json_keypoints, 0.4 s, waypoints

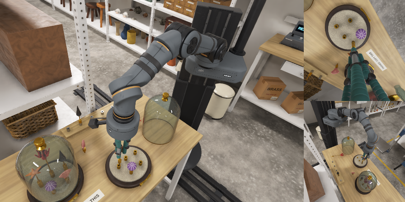R 630 -285 146, -3 -5 -100, 49 87 -6, 16. Base. Camera 1025 -158 759, -76 -8 -65, -20 97 12
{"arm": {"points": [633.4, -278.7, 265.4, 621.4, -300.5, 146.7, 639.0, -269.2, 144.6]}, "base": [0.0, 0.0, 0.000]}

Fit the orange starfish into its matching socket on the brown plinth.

{"arm": {"points": [634.8, -281.6, 257.2, 623.6, -301.5, 138.3, 639.5, -273.8, 136.4]}, "base": [0.1, 0.1, 0.000]}
